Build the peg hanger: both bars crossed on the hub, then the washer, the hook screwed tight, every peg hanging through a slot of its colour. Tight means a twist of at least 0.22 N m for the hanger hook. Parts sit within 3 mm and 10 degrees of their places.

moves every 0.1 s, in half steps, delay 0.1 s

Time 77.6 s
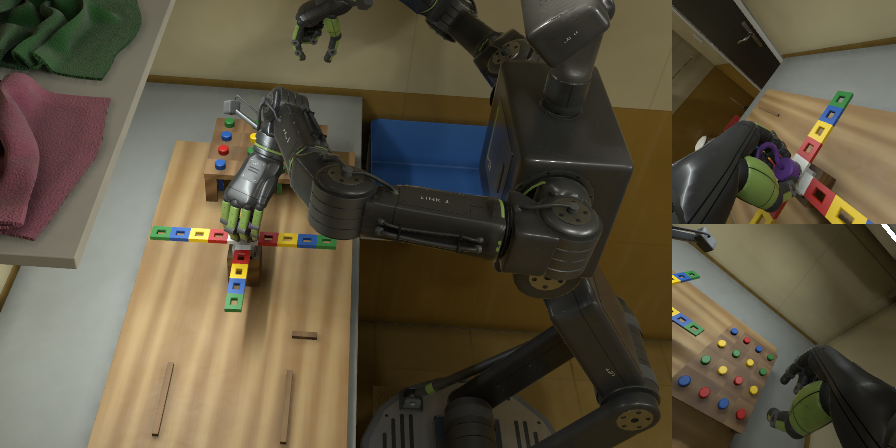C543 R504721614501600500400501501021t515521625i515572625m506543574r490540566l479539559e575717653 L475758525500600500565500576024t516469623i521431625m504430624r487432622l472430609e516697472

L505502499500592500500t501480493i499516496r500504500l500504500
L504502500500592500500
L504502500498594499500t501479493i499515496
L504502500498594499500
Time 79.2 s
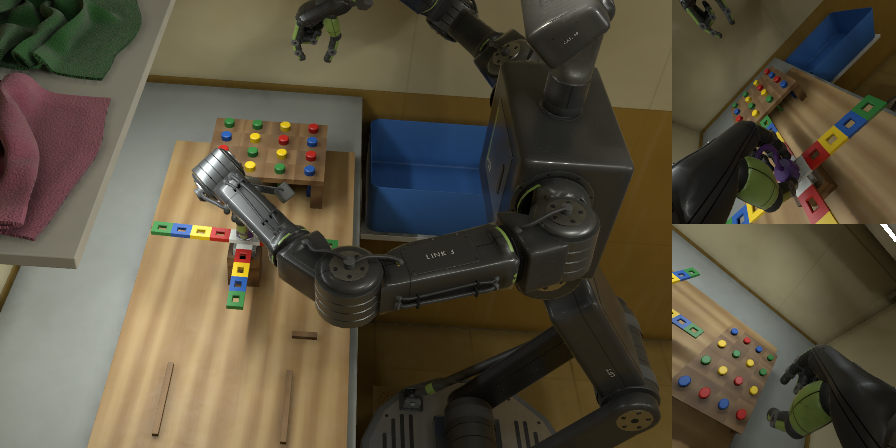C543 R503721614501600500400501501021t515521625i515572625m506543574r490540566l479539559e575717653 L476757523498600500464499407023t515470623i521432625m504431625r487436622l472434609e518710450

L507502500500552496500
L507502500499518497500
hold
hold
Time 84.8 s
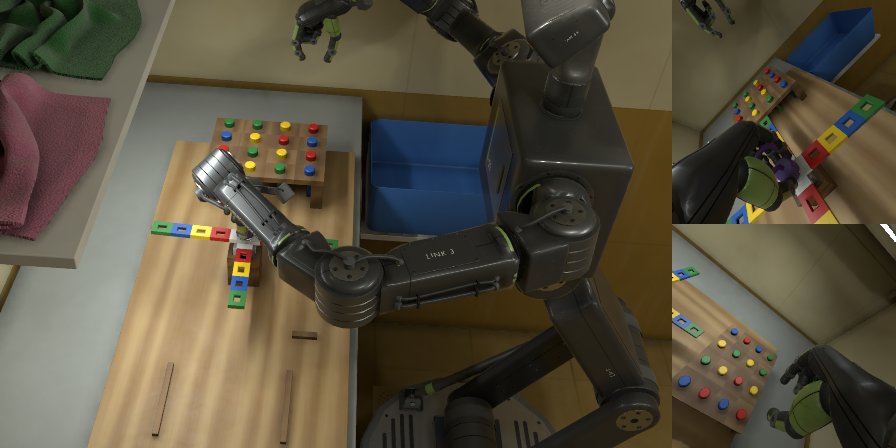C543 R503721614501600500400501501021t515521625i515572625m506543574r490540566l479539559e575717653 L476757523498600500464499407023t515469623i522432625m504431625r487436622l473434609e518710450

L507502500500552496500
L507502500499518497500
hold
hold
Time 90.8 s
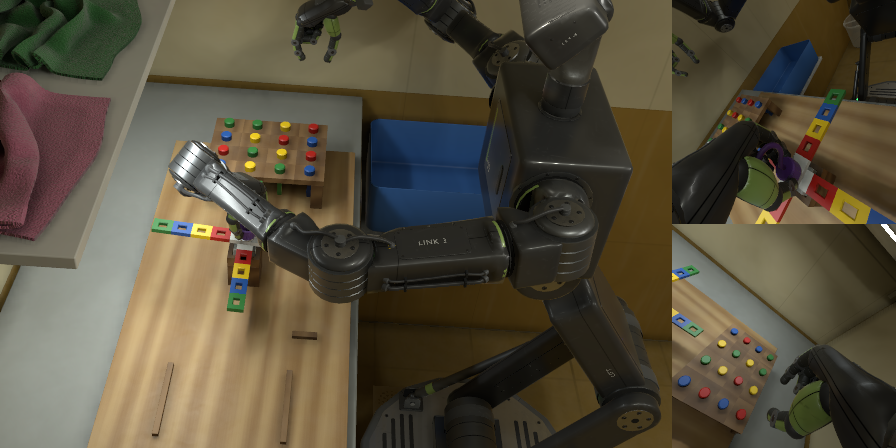C543 R503721614501600500400501501021t515521625i515572625m506543574r490540566l479539559e575717653 L476758523498600501443500418023t515470624i521431625m504433624r487436622l472434610e517710457

L506500497499472497500t501495499i500503500m500501500e502496476
L506500494499442497500t501501500i500499500m500499500r500499500l500499500
L506500494501416498500t501503500i500497500m500497500r500496500l500496500
L506500497501408498500t501506500i500495500m500495500r500493500l500493500
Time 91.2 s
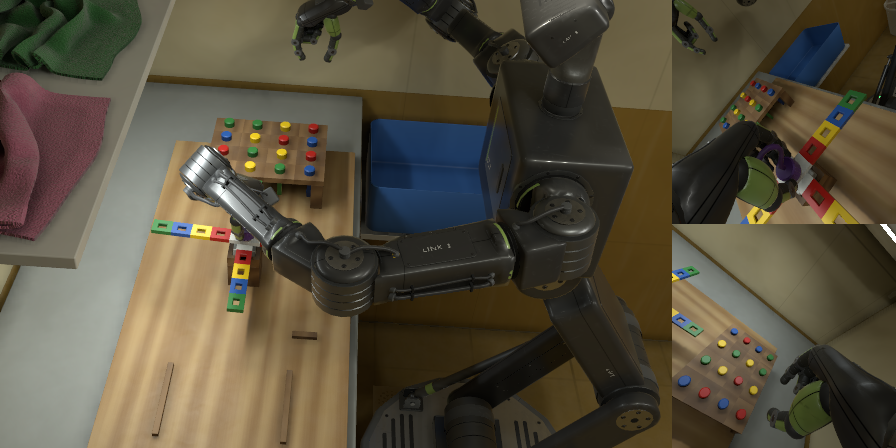C543 R503721614501600500400501501021t515521625i515572625m506543574r490540566l479539559e575717653 L476758523499600500471499404027t514472624i521429626m504431625r487435622l472434610e518709450

L505498499501410498500t501510500i500493500m500493500r500490500l500489500e518460441
L504496500503416499500i500497500m501493500r500492500
L504496500502422501500t500505500m500497500
L503498502502426501500m500501500
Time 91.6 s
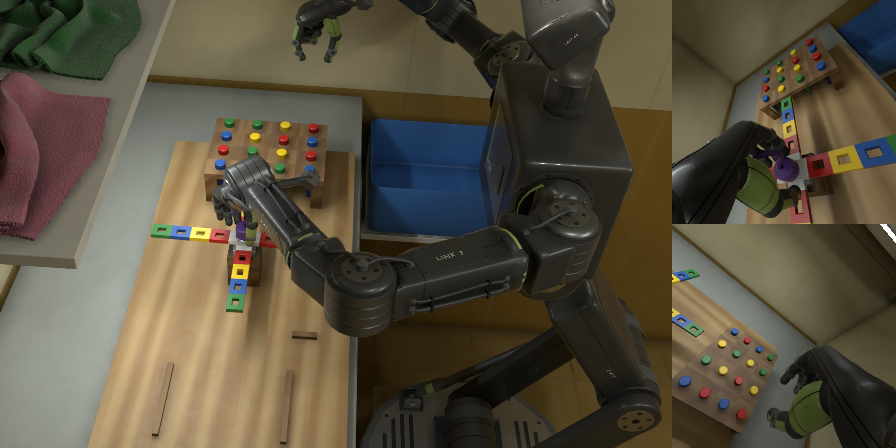C543 R503721614501600500400501501021t515521625i515572625m506543574r490540566l479539559e575717653 L477758523500600500533500406043t515481624i521424625m504422625r487425622l472423610e522703436

L503498502502428501500e501488498
L502496501502426501500e495526504
Re500500500 L500496500502422501500e491534520
L502498501502412501500
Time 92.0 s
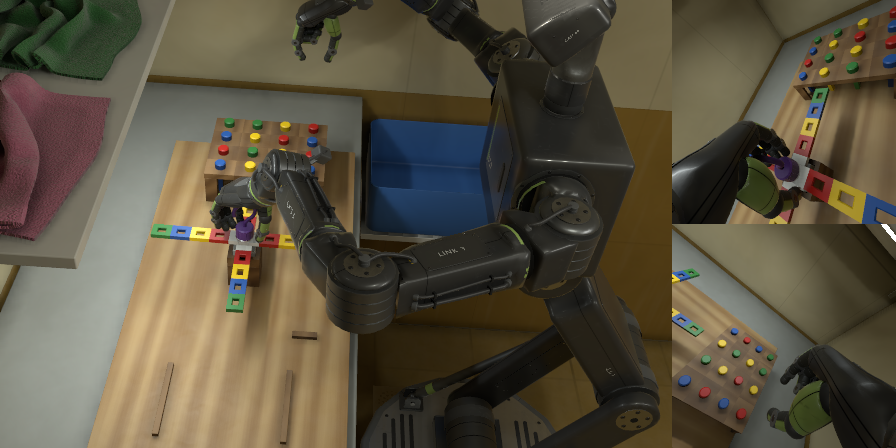C543 R503721614501600500400501501021t515521625i515572625m506543574r490540566l479539559e576716653 L478757523500600500577500437042t515482624i521425625m504424625r487424622l472422610e523700436

L502498504502404501500
L500494504502400504500
L501498503501400503500e478496587
L500500500500400500500e481490597
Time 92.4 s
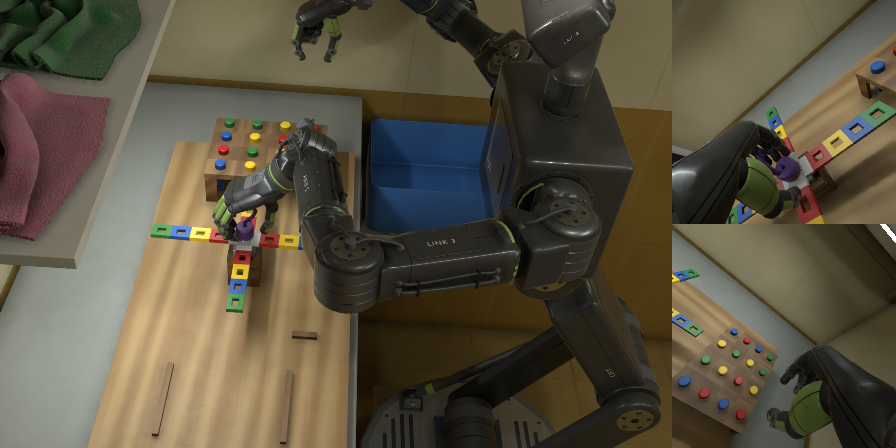C543 R503721614501600500400501501021t515521625i515572625m506543574r490540566l479539559e575717653 L477758525500600501599500511042t515482624i521425625m504424625r487424622l472422610e517703451

L500498500500400500500
L500498500500400500500e494486598
L503502499501402498500e501470595
L498496499500402500500
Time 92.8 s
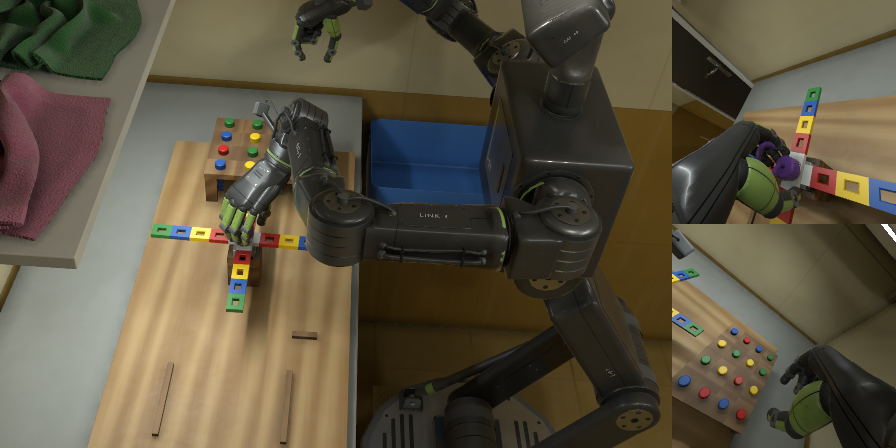C543 R503721614501600500400501501021t515521625i515572625m506543574r490540566l479539559e575717653 L477758525500600501565500576042t515482624i521425625m504424625r487424622l472422610e516699471

L498496499500402500500e509512588
L501498498500402500500
L502500497500416500500
L502500497500452500500
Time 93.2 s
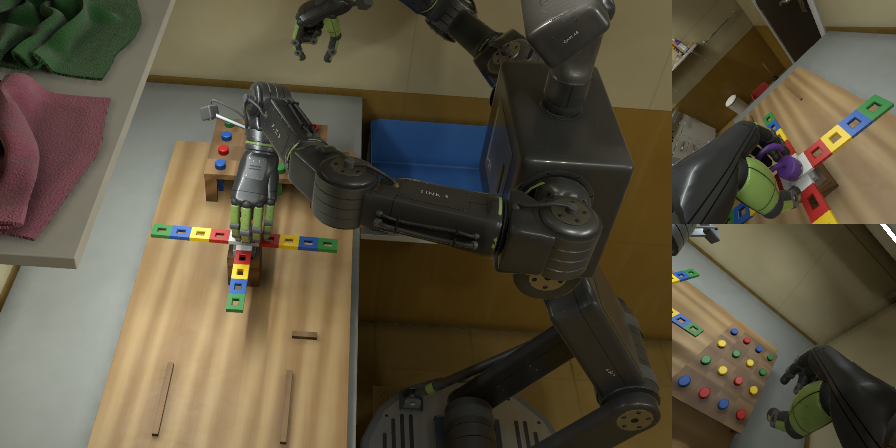C543 R503721614501600500400501501021t515521625i515572625m506543574r490540566l479539559e575717653 L476758525500600500500500600042t515482624i521425625m504424625r487424622l472422610e518700488

hold
L502496497
hold
hold
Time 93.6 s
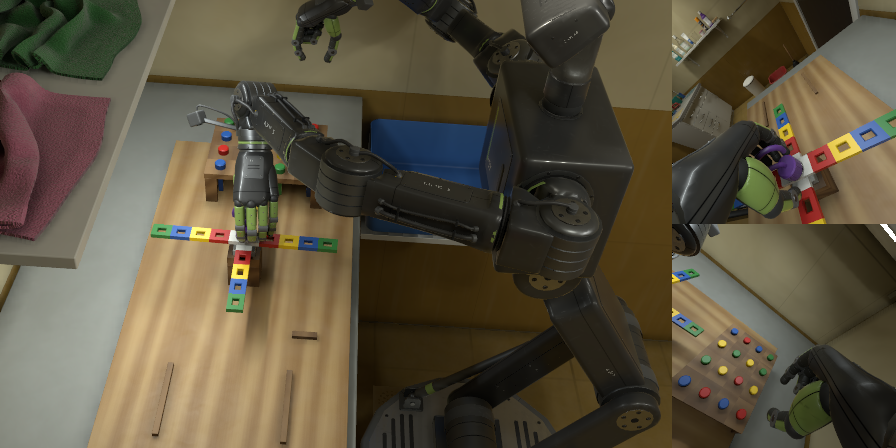C543 R503721614501600500400501501021t515521625i515572625m506543574r490540566l479539559e575717653 L476758525500600500494500600042t515482624i521425625m504424625r487424622l472422610e519700490

Lt500498501i500503500m500502501r500503500l500501500
L501498498500502500500t500496501i500505500m500504501r500506500l500503500
L501498498500506500500t500496500i500505500m500505500
L498498499502514501500t500495500i500501500m500506500r500506500l500504500
L498498499502524501500t500495500i500499500m500506500r500506500l500503500
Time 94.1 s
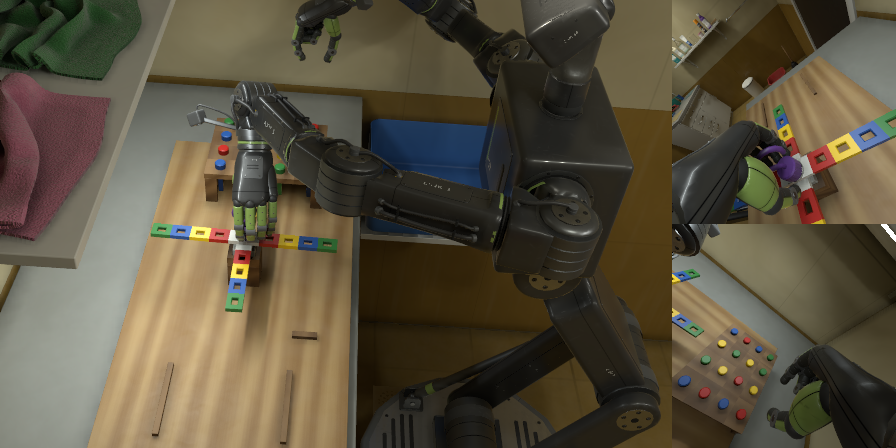C543 R503721614501600500400501501021t515521625i515572625m506543574r490540566l479539559e575717653 L476758525500600500496500600036t515479625i521428626m504428626r487429622l472424610e519699490

L501498498500548500500t500496500m500505500r500506500l500504500
L503498499500574500500t500495500m500500499r500506500l500504500
L503498499500590500500t500495500r500506499l500505500
L504498498500596500500t500495500r500506499l500506500
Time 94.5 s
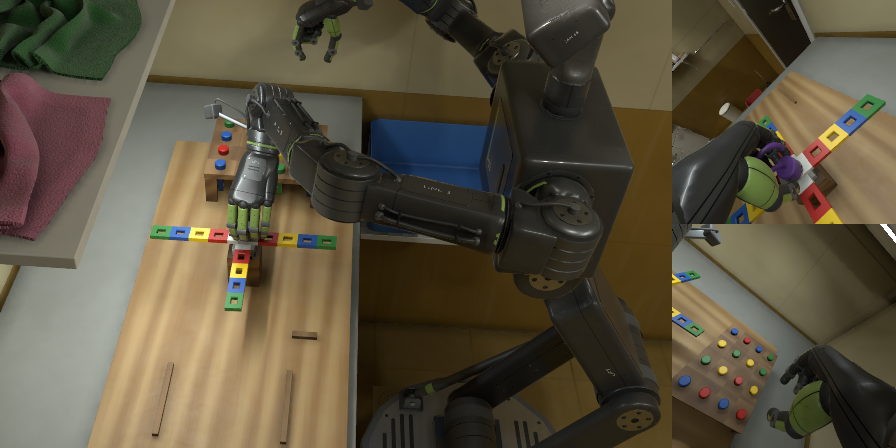C543 R504721614501600500400501501021t515521625i515572625m506543574r490540566l479539559e575717653 L476758525500600500539500592029t515473625i521426626m503431625r487437622l472430610e517695478

L503498499500596500500t500496500r500506500l501506500
L505498499500594500500t500498500r500505500l501506500
L505498499500594500500t500492497i500506499m501503499r500492500l500498500
L506500497500596500500t502480493i499512497m501507498
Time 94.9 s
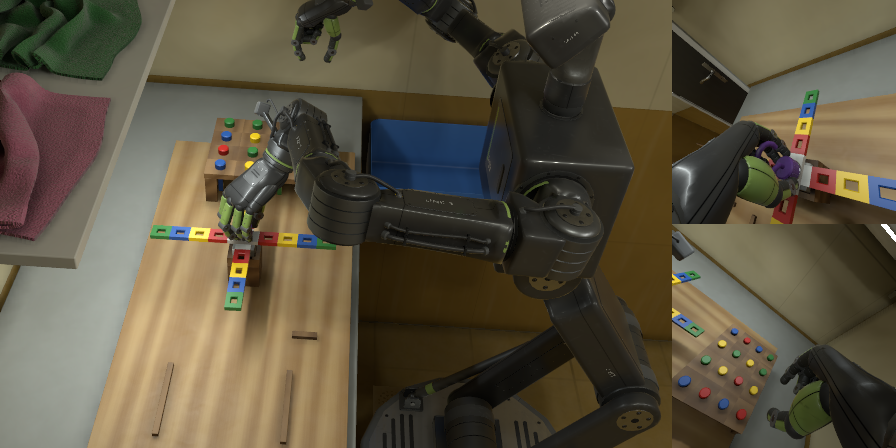C543 R503721614501600500400501501021t515521625i515572625m506543574r490540566l479539559e575717653 L476758525500600500590500543027t515470625i521427626m503429625r487444622l473437610e517692460

L505500496498596499500t503472488i499516496m501510497
L505502496498594499500t501480493i499511498m501508498
L505502496500584500500
L506502497500568500500t501479492i500513497m501509498
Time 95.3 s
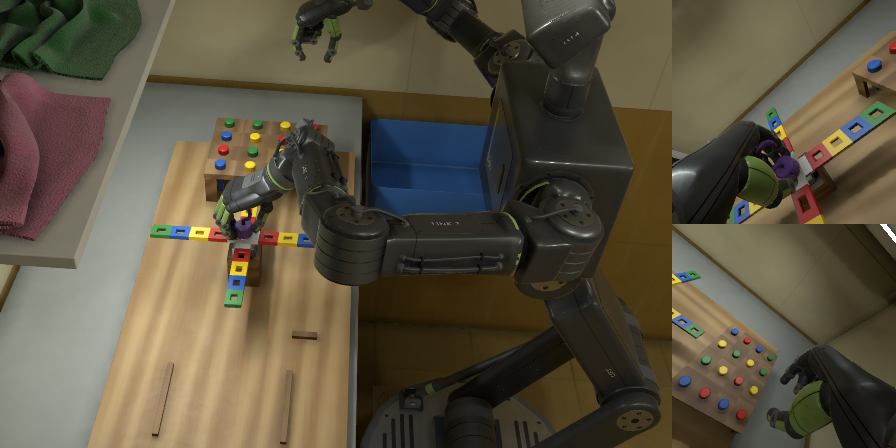C543 R503721614501600500400501501021t515521625i515572625m506543574r490540566l479539559e575717653 L477758525500600500598500482023t516467624i521429625m503429625r487434621l472432610e519693447

L504502498499558497500t501476490i499515496m501510497
L504502498499554497500t502473489i499516496m501511497
L505502496499554497500t502472488
L506502494499556497500
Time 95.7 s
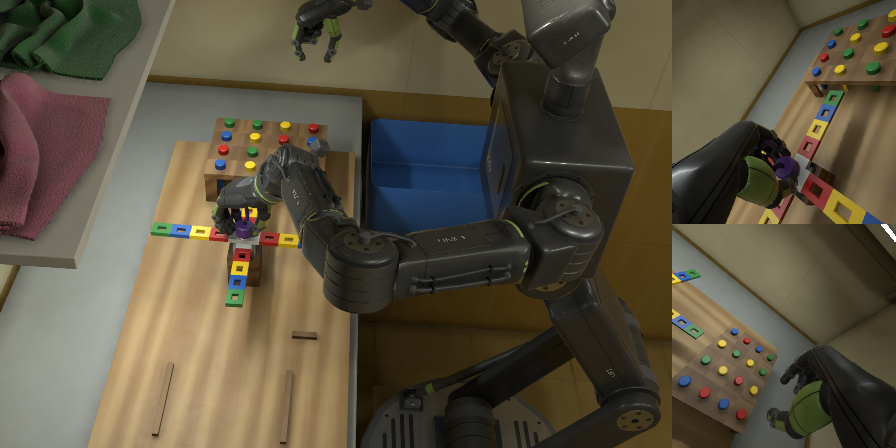C543 R503721614501600500400501501021t515521625i515572625m506543574r490540566l479539559e575717653 L477758524499600500579500439023t516467624i521429625m503430625r487434621l472432610e522695438

L505502496499556497500
L505502496499556497500
L505502496499556497500
L505502496499556497500t501474488i500517495m501511496
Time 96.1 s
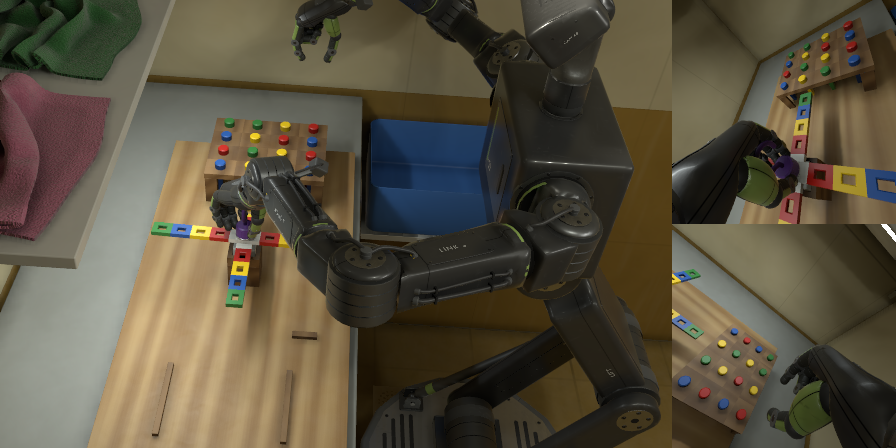C543 R503721614501600500400501501021t515521625i515572625m506543574r490540566l479539559e575717653 L477758523499600500544501410023t516466623i521428625m503429625r487434621l472432610e523700436

L504502498499558497500
L504504498499558497500
L504504498499558497500
L504502498498558499500t498474489
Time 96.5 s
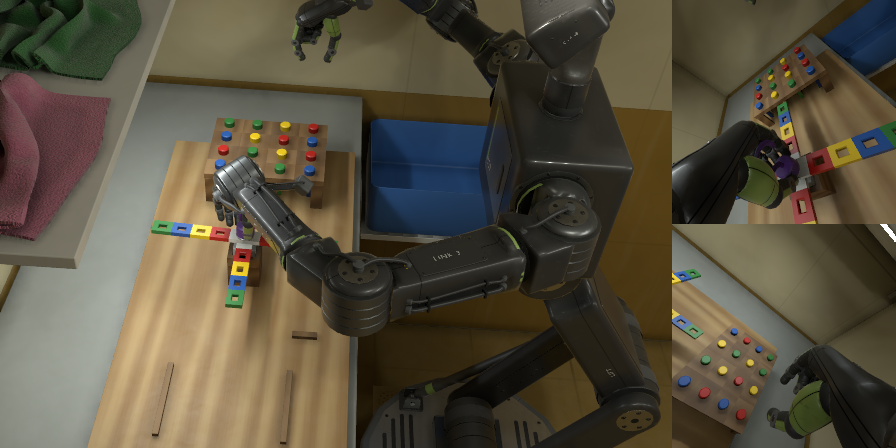C543 R503721614501600500400501501021t515521625i515572625m506543574r490540566l479539559e575717653 L476758523499600501505501400022t518467623i522428625m503430625r487434621l472432610e521707441

L505502499498546499500
L505502499499532497500
L506502497499524497500
L506502497498522499500
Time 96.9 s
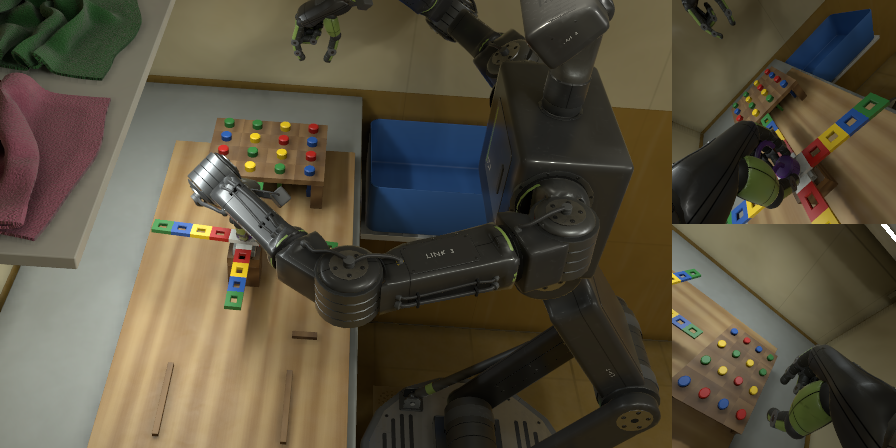C543 R503721614501600500400501501021t515521625i515572625m506543574r490540566l479539559e575717653 L475758523499600501476501403022t519467623i521428625m503431624r487434621l472432610e519709447

L504498498500496500500t495474489
hold
L504498498t493474489
hold
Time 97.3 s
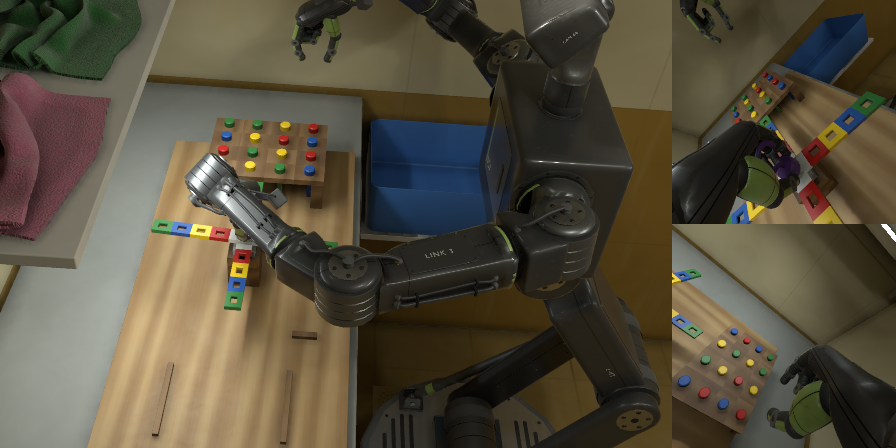C543 R503721614501600500400501501021t515521625i515572625m506543574r490540566l479539559e575717653 L475758523499600502477502403022t519467623i522428625m503431625r487434621l472432610e519709446

hold
L503498499500504500500
L505498499498512499500
L505498499496522500500
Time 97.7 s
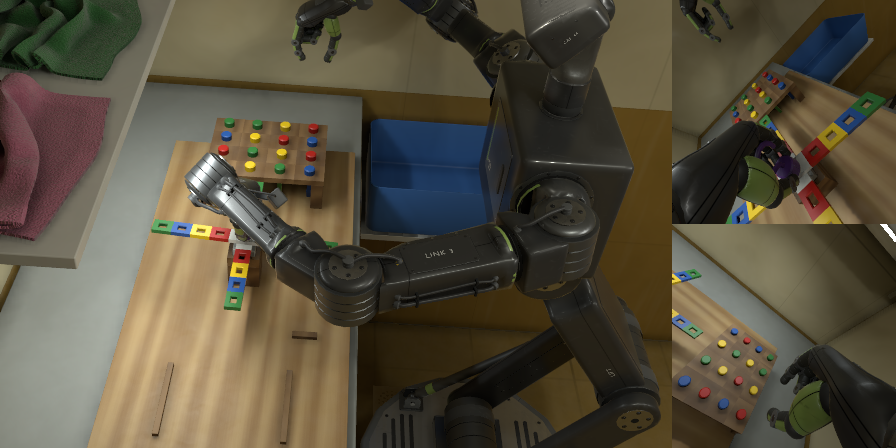C543 R503721614501600500400501501021t515521625i515572625m506543574r490540566l479539559e575717653 L475758523499600502476502403022t518467624i522429625m503431625r487434621l472432610e519709446

L505498499496526500500t493473489
L505498499498526499500
L504498498500498500500
Lt492473488m502509497
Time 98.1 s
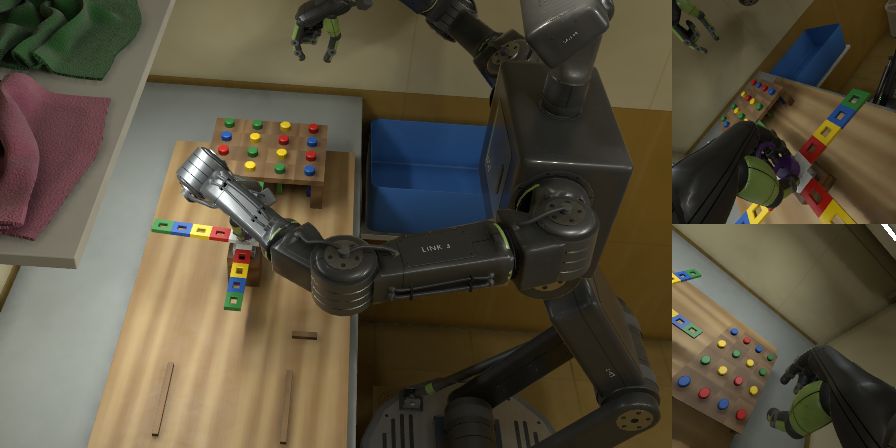C543 R503721614501600500400501501021t515521625i515572625m506543574r490540566l479539559e575717653 L475758523500600500461500408022t518468624i521429625m503431624r487434621l472432610e518710450

hold
hold
hold
R502510492 L503496499t495477490i499514497m501509497
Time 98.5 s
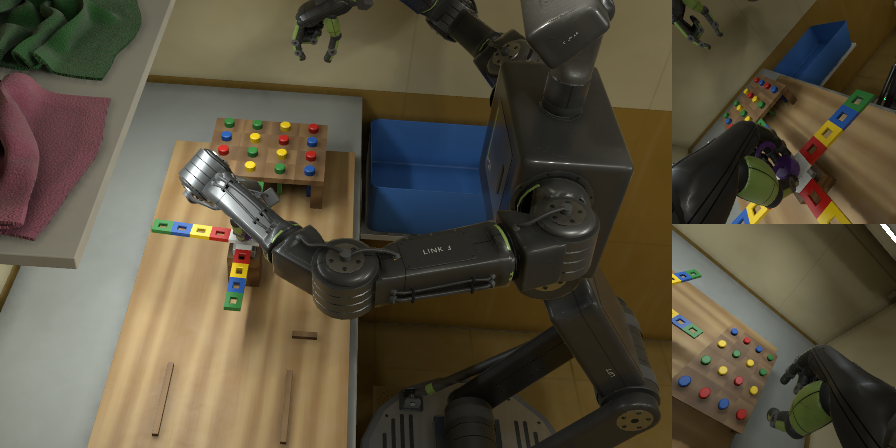C543 R503721614501600500400501501021t515521625i515572625m506543574r490540566l479539559e575717653 L475758523500600500467500406023t517467624i522429625m503430625r487434621l472432610e518710450

R503524483 Lt497490497i500506499m501504499
R504542472 L504494498t500501500i500499500m500499500r500499500l500499500
R505558464 L504494498500500500500t500503500i500497500m500497500r500497500l500497500
R505570455 L504494498500488500500t499504500i500495500m500495500r500495500l500495500
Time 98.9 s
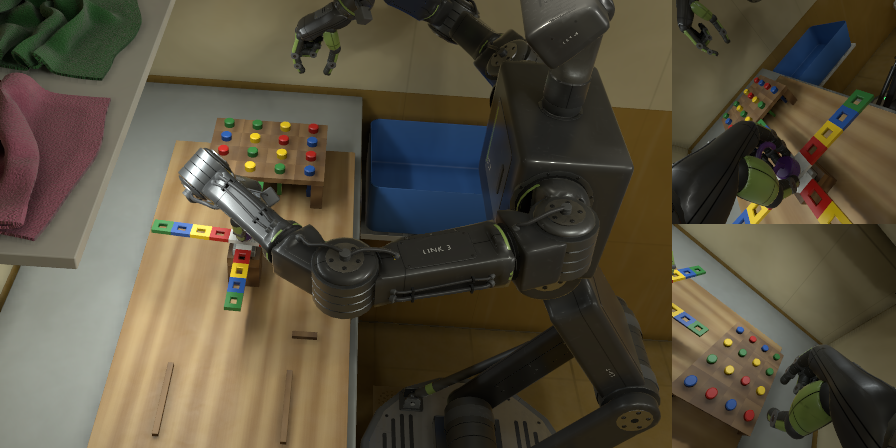C543 R504730609501600500400501502021t515521625i515572625m506543574r490540566l479539559e577719653 L476758523500600500467500406027t518470624i521427625m503428625r487433621l472431610e518710450

R506578450499500502500 L501494498501468503500t498519500i500486500m500486500r500489500l500485500
R505576452 L500494496501442503500t498528499i500484500m501483500r500482500l500483500e512482451
R505572455 L502494497499420502500t498521499i500491500m501489500l501487500
R505562459 L501494498502416501500t499509500e514456455
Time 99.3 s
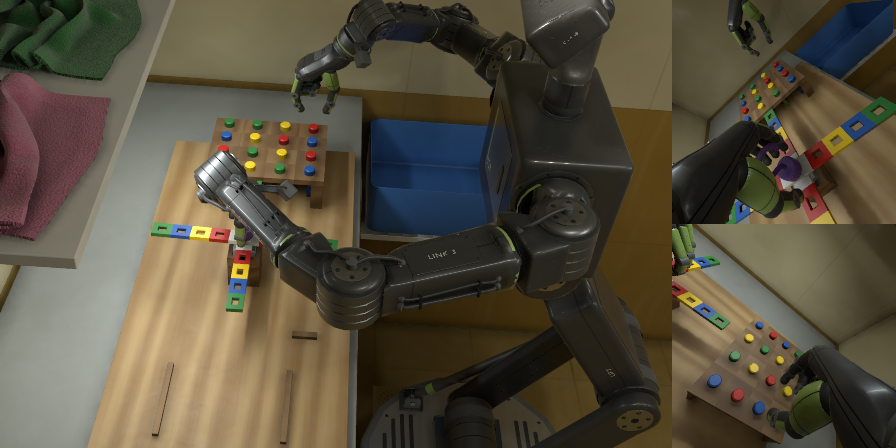C543 R504747599500600500400500502021t515521625i515572625m506543574r490540566l479539559e577727651 L475757522499600499507499400066t516494624i521412625m504413625r487416622l472413610e521706440

R505550468 L503496499502422501500t499500500l501497499
R503542474 L501496498502428501500
R503536479499500502500 L501496498502428501500
R503524483 L500494500502428501500e499488506
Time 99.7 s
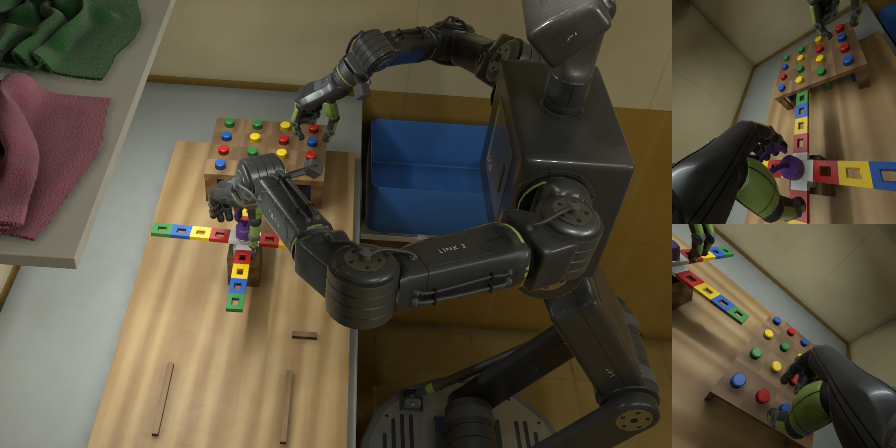C543 R504757594500600500400500502021t515521625i515572625m506543574r490540566l479539559e577731649 L475756522500600499553500415066t515494624i521413625m504413625r487413621l473413610e523698436

R503516488 L500494500502430501500l499497499e494522510
R502508492 L501484498502450501500e494524510
R500500496 L499466497502476501500e499502502
L502452497e501480503
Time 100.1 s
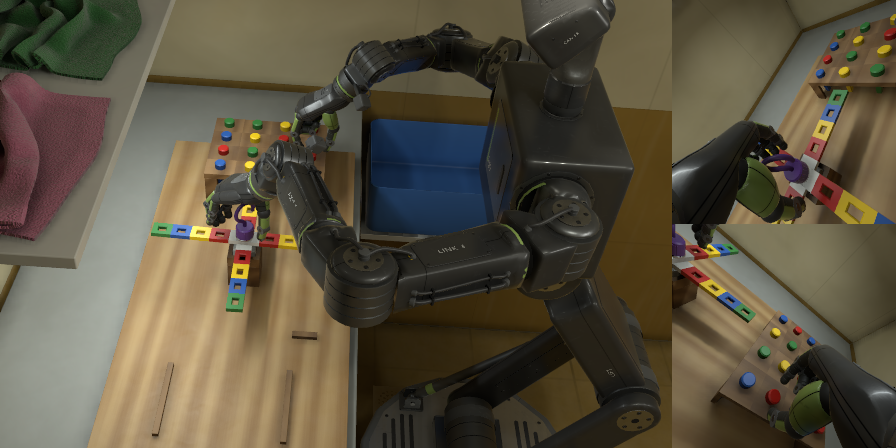C543 R504760592500600500400500502021t515521625i515572625m506543574r490540566l479539559e576734648 L475754523500600500583500444066t515494624i521413625m504413625r487413621l473413610e522699437

L502440497
L504434498
L504432493
L510444467
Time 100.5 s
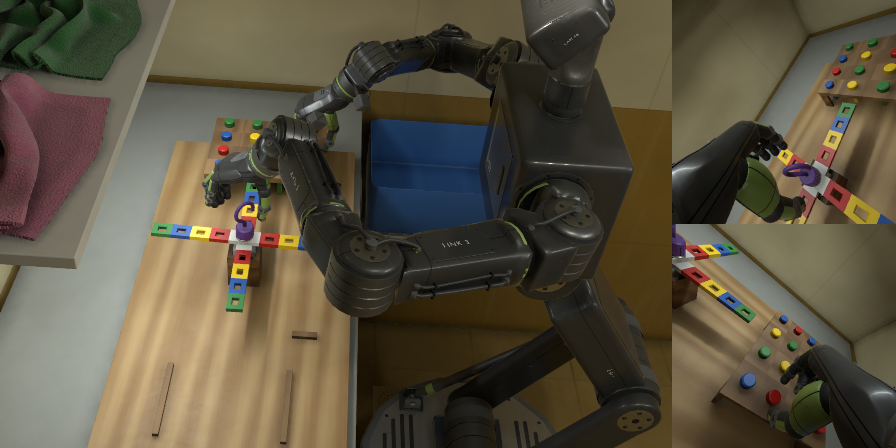C543 R504760592500600500400500502021t515521625i515572625m506543574r490540566l479539559e576735648 L476741523500600500583500445066t515494624i521413625m504413625r487413621l473413610e523694437

L517462431500498500500
L521480404500496500500
L522492390500496500500e553502415
L524498387500496500500e562504416
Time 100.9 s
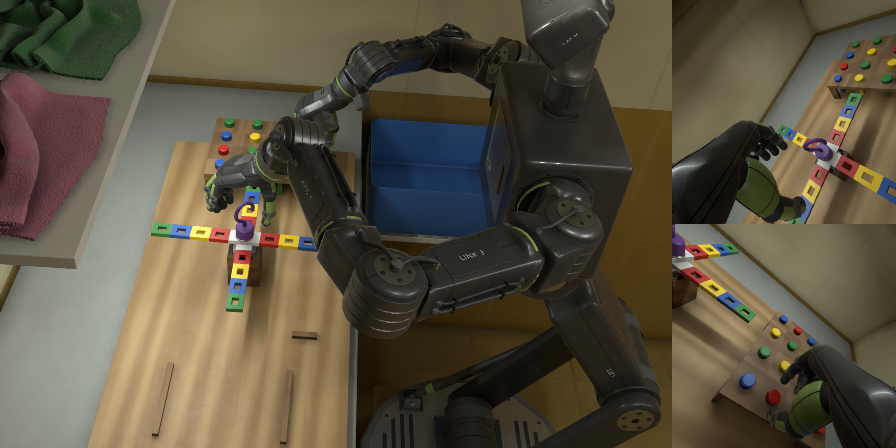C543 R504760592500600500400500502021t515521625i515572625m506543574r490540566l479539559e576735648 L479734507499600500584500446066t515494624i521413625m504413625r487413621l473413610e529691426

L525498388500496500500
L525498388499496497500
L525498388499496497500
L526498390500496500500
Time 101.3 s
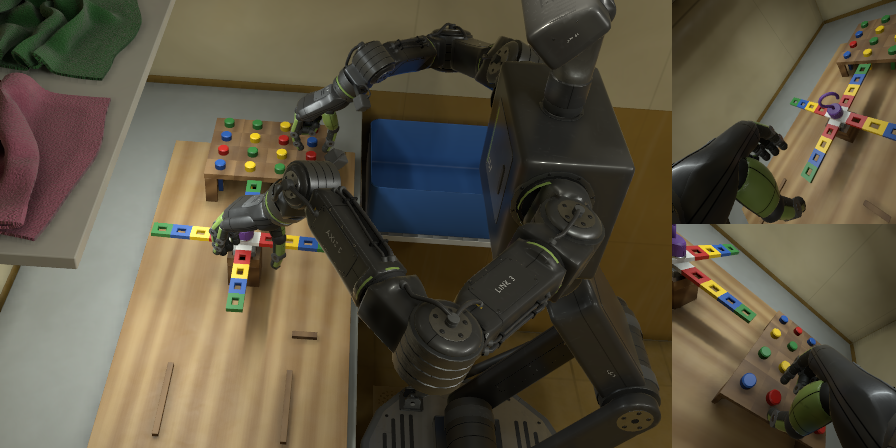C543 R504760592500600500400500502021t515521625i515572625m506543574r490540566l479539559e576734648 L485734479500600500586500449066t515494624i521413625m504413625r487413621l473413610e549694404

L526498390500496500500
L527498389498494499500
L529498390499494497500
L528496394
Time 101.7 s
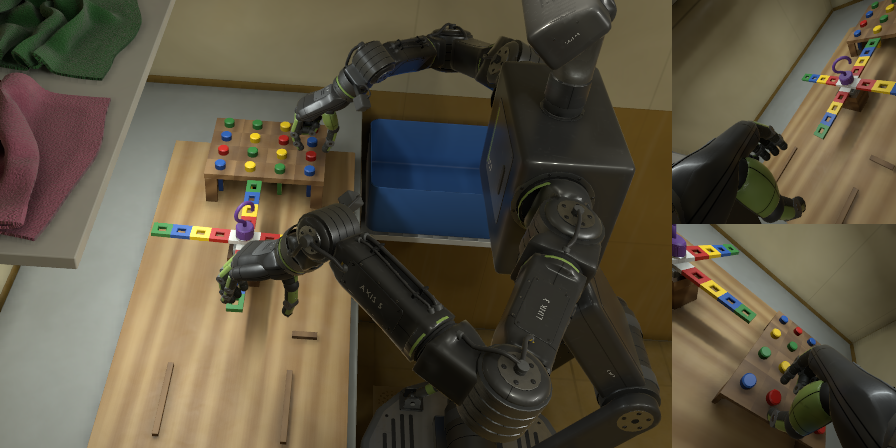C543 R504760592500600500400500502021t515521625i515572625m506543574r490540566l479539559e576734648 L490734458499600500588500452066t515494624i521413625m504413625r487413621l473413610e563698396

L526498402500496500500
L521498422
L515498446498498499500
L507498472
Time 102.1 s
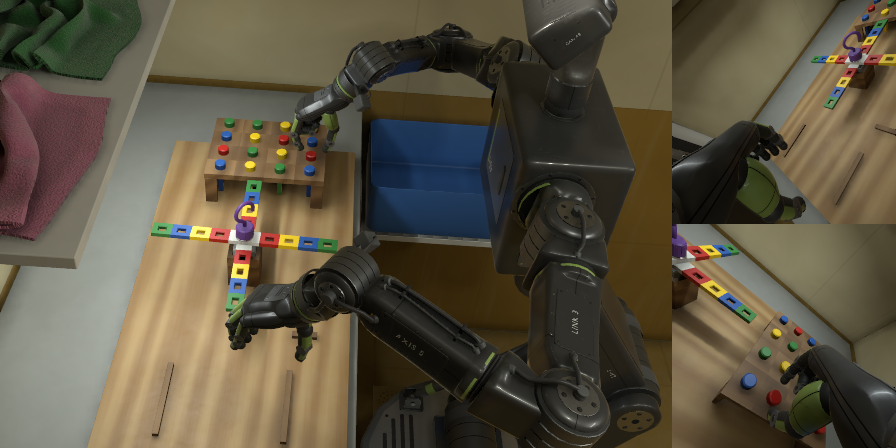C543 R504760592500600500400500502021t515521625i515572625m506543574r490540566l479539559e576734648 L495734438500600500589501455066t515494624i521413625m504413625r487413621l473413610e580701390

L503498490
hold
hold
hold
hold
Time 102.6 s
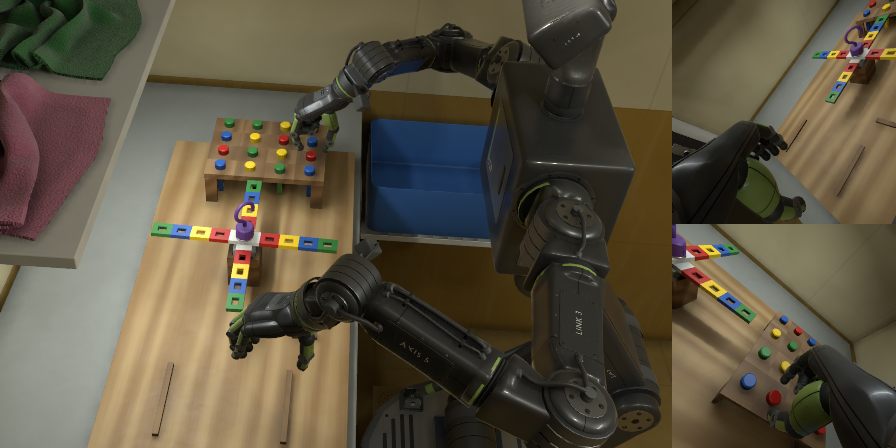C543 R504760592500600500400500502021t515521625i515572625m506543574r490540566l479539559e576734648 L495734436500600500589500455066t515494624i521413625m504413625r487413621l473413610e581701390

hold
R502500504 L502498504
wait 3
R502500501
R502504501
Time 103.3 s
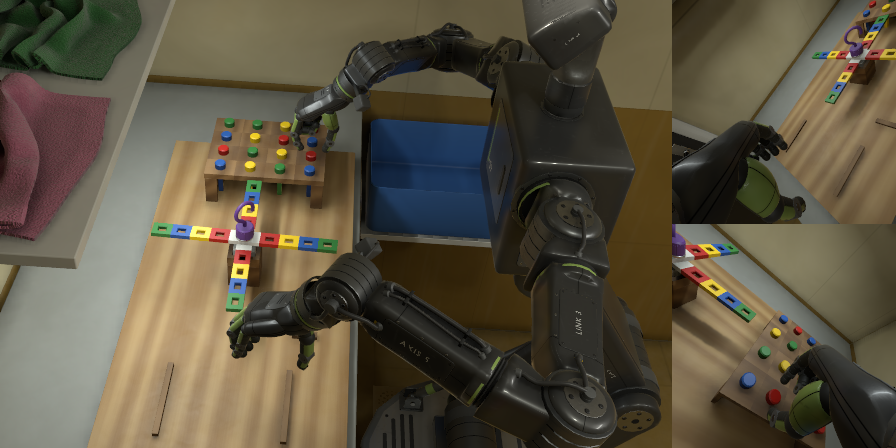C543 R504760592500600500400500502021t515521625i515572625m506543574r490540566l479539559e577734648 L495734437500600500589500455066t515494624i521413625m504413625r487413621l473413610e581701390

R501508503
R499510502
R499510502
R500508500
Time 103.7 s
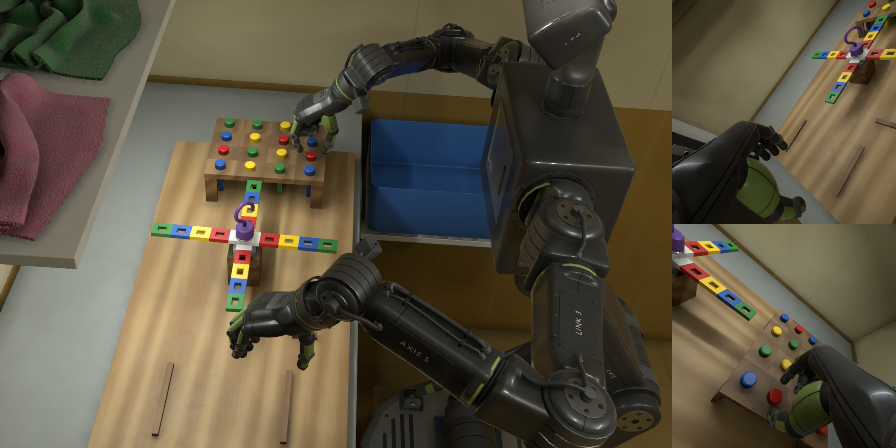C543 R504763592500600500400500502021t515521625i515572625m506543574r490540566l479539559e577735648 L495734437500600500589500455066t515494624i521413625m504413625r487413621l473413610e581701390

R502508501
R502510501
R502510501
R502510501
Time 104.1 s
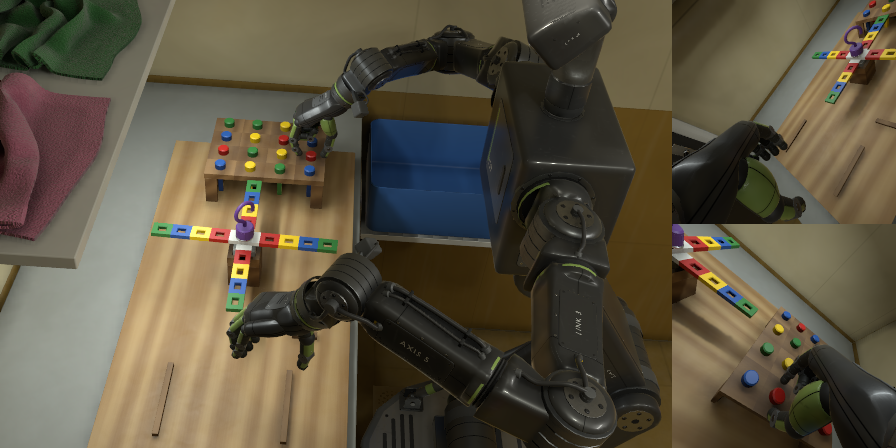C543 R504765592500600500400500502021t515521625i515572625m506543574r490540566l479539559e578735648 L495734437500600500589500455066t515494624i521413625m504413625r487413621l473413610e581701390

R502510501
R502498501
hold
hold
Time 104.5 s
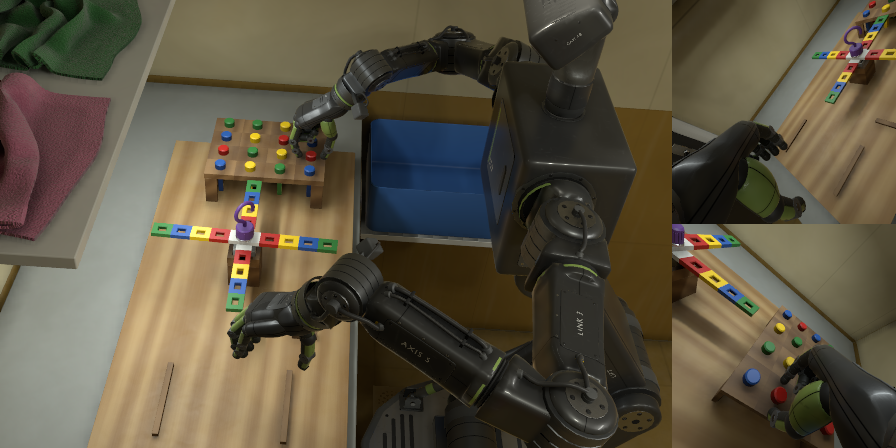C543 R504765592500600500400500502021t515522624i515572625m506543574r490540566l479539559e578736648 L495734437500600500589500455066t515494624i521413625m504413625r487413621l473413610e581701390

hold
hold
hold
R500498500t500506500i500497501
R499496502
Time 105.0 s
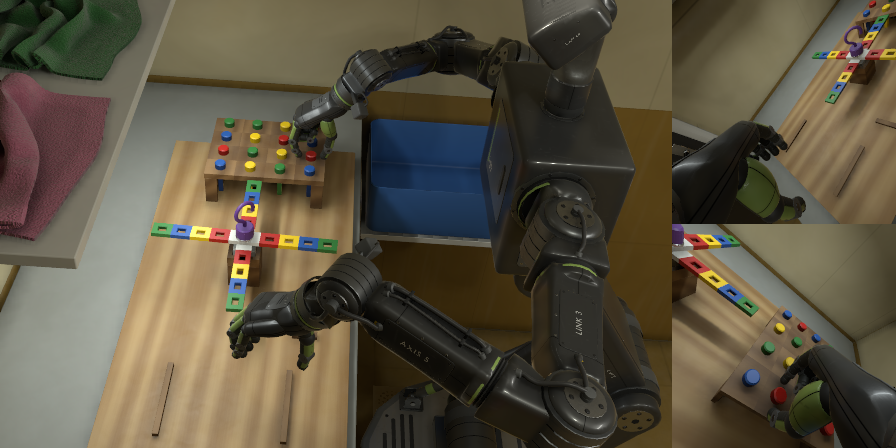C543 R504765592500600500400500502021t515521625i515572625m506543574r490540566l479539559e578736648 L495734437500600500589500455066t515494624i521413625m504413625r487413621l473413610e581701390

Rt500506500i500496500
Rt500505500i500493500
Rt500505500
Rt500505500i500494500
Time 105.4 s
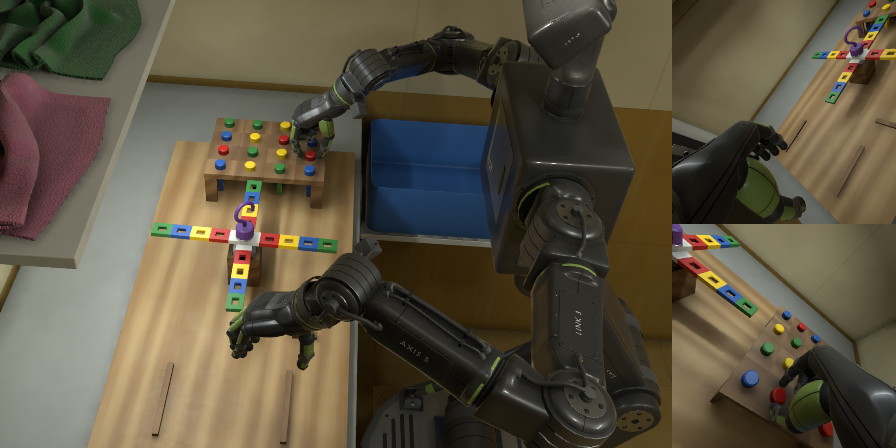C543 R503765593500600500400500502010t515529625i516565626m506543574r490540566l479539559e578736648 L495734437500600500589500455066t515494624i521413625m504413625r487413621l473413610e581701390

Rt500499500i500493500
R502496501t500503499i500496499
R502482501t500509497i501492497m500500499r500500498l500500499
R502464501t501516496i502489496m500500497r500500497l500500497
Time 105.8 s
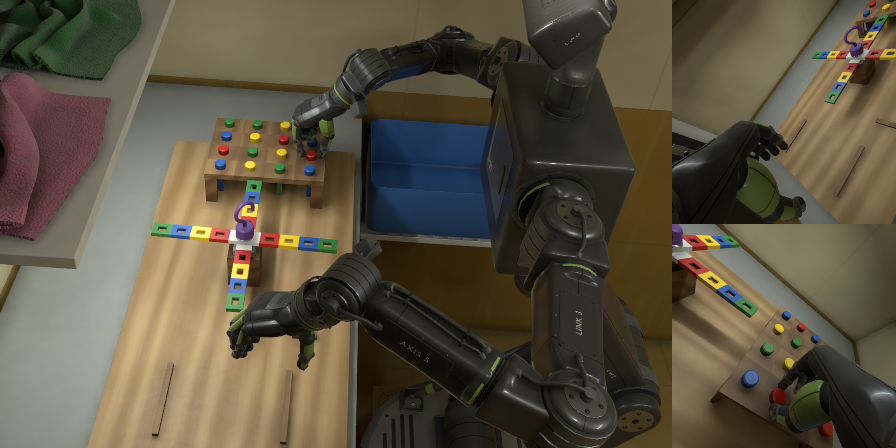C543 R503763593500600500400500502009t515529625i515562626m506543574r490540566l479539559e577735648 L495734437500600500589500455066t515494624i521413625m504413625r487413621l473413610e581701390

R500436500t501516496i502488496
R500414500t502514496i502487496m500500497r500500497l501500497
R499402495m500500497r500500497l501500498
R496402484500504500500m500500497l501500498
